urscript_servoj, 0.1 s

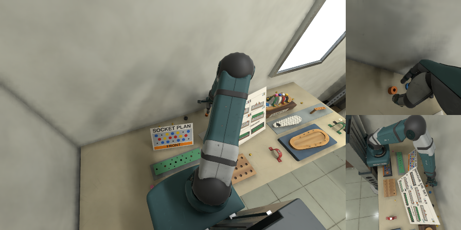R joints 37 44 106 2 -7, 505 -325 863, -17 3 -98, 84 -51 -17, 20, tips 15 22 124, 15 71 126, 6 43 74. Torso joints 676. Base. Head -23 52. Camera 10 144 1621, 57 -24 -79, -38 -92 0
servoj([0.6502, 0.7747, 1.8438, 0.0403, -0.1294])
rq_move(203)
set_thumb([0.015, 0.022, 0.124])
set_index([0.015, 0.071, 0.126])
set_middle([0.006, 0.043, 0.074])
set_torso([0.676])
set_base([0.000, 0.000, 0.0000])
set_head([-0.3949, 0.9067])

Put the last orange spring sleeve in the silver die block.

servoj([0.6506, 0.7747, 1.8466, 0.0332, -0.1301])
rq_move(202)
set_index([0.015, 0.072, 0.125])
set_base([0.000, 0.000, 0.0003])
set_head([-0.3927, 0.9081])
